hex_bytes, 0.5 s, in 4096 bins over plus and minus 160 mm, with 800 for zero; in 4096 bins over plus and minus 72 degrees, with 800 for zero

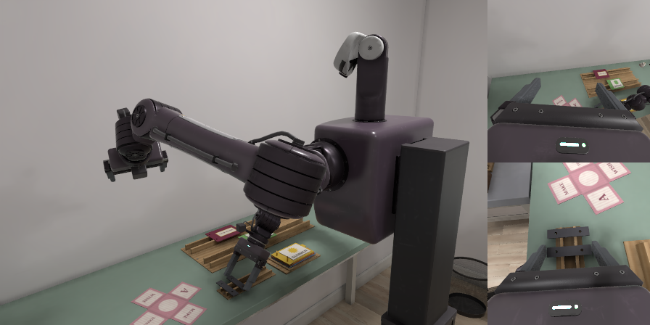R -39 621 946, -50 76 -41, -64 0 77, 90. L -273 228 823, -26 56 79, 93 -8 36, 110. Base. Camera 648, -1 25 97, 100 3 0

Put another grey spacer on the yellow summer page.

8588045AE7FD7DC80038C800800800800800800000800800800
